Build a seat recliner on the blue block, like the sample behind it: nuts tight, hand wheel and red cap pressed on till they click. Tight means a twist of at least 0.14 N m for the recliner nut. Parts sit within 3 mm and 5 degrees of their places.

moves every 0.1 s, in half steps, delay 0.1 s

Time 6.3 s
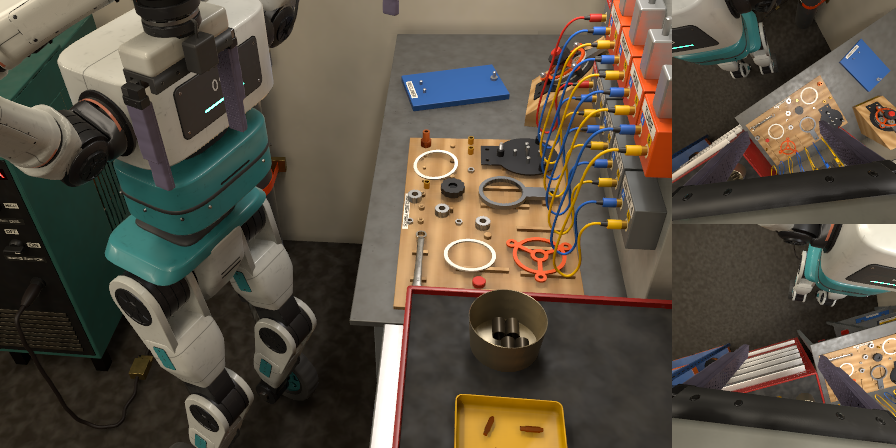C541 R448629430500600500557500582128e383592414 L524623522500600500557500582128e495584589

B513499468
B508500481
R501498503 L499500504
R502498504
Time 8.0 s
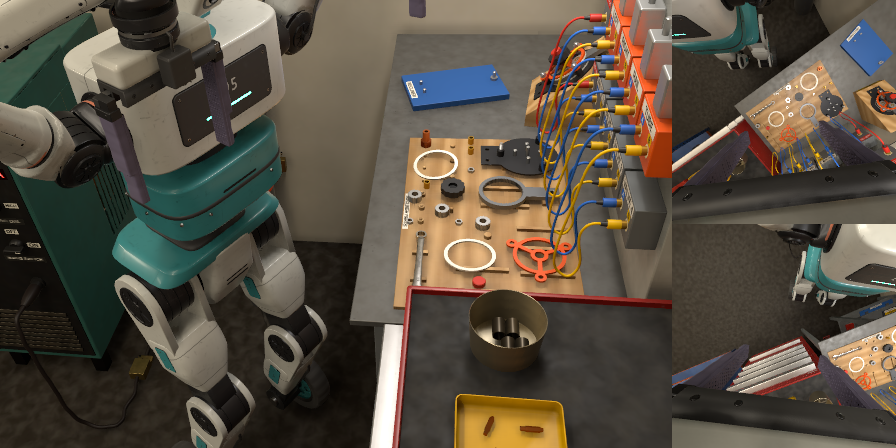C541 R444629425500600500564500577128e377592414 L534620518504600496555501583128e505585584

L559490585490472493500e485520559
L560494598490470493500e484526564
L561504608489468495500e483534568
L559516614488468497500e485542569
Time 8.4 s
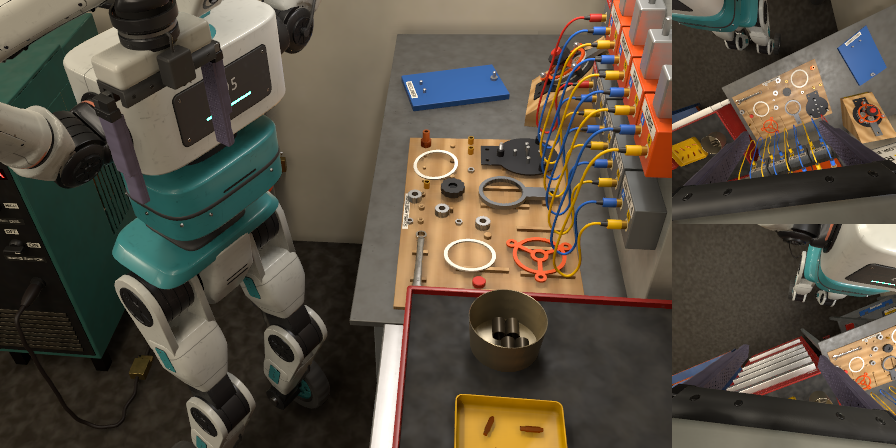C541 R444629425500600500564500577128e377592414 L548618540512599489534507594128e501592601

L556528619488468499500e488550569
L553542619489470502500e493558565
L549558614489472505500e496564560
L544574604491474506500e501570553
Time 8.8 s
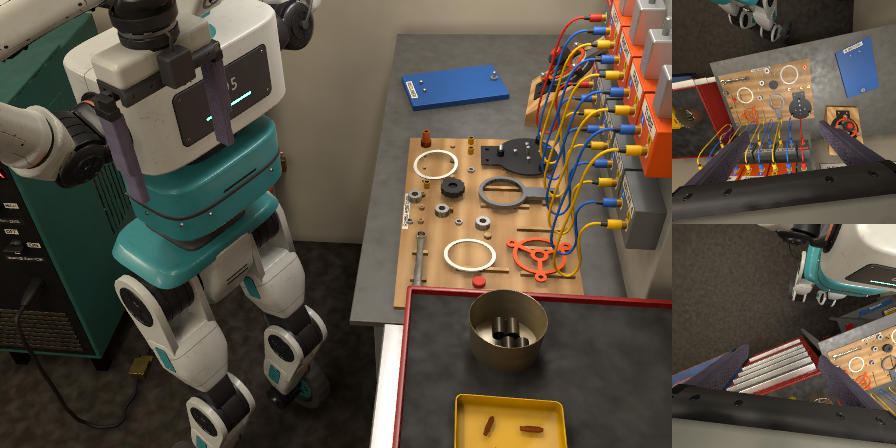C541 R444629425500600500564500577128e377592414 L560626566514597481511517598128e499605616

L538588590492476509500e505576547
L535600574492480512500
L532606553496486514500
L529610532498492513500e524576514
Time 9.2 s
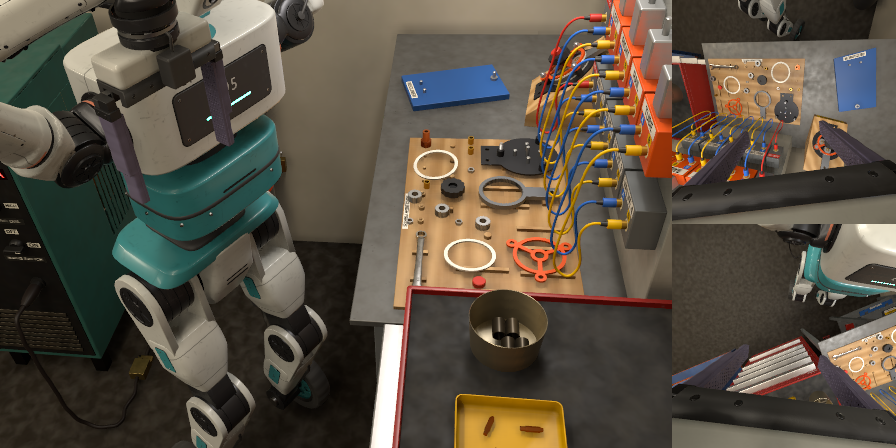C541 R444629425500600500564500577128e377592414 L567643583511596476495525597128e500619623

L527608513500496514500e535574502
L525604495501500513500e542568492
L525596481505504511500e542562484
L525584466507508507500e543552478
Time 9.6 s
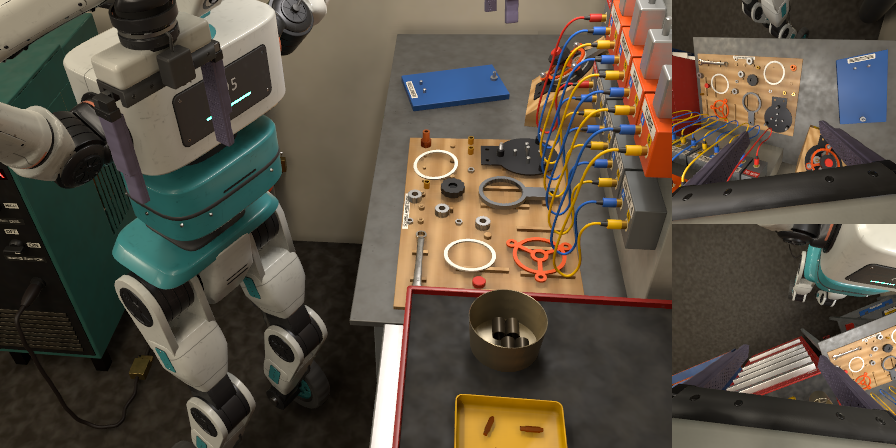C541 R444629425500600500564500577128e377592414 L573667587502596474489526596128e507635624

L523572458508510506500e546542471
L522560452511512502500
L523548451512514501500
Re500498500 L523536451513514499500e541518460
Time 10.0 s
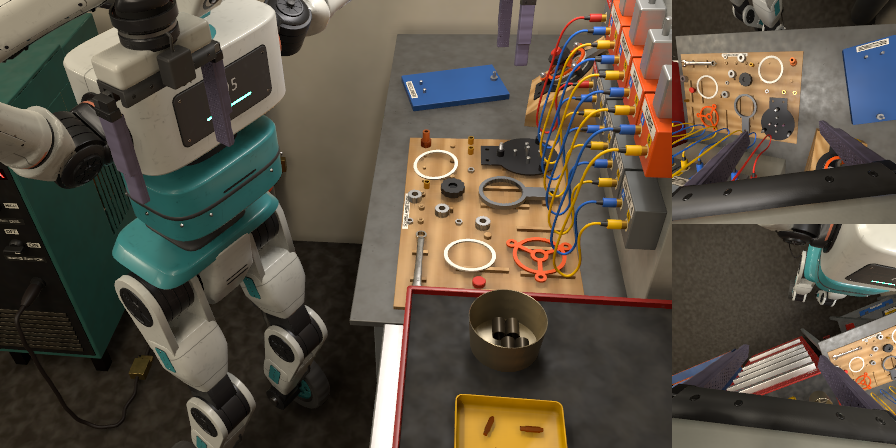C541 R444629425500600500564500577128e377592414 L579684578495598480495520598128e517645618

L523526455514512497500e536508464
Re499498502 L522516457513512494500e530500465
L518512462513512494500e527500470
L517504468512510493500e522498474
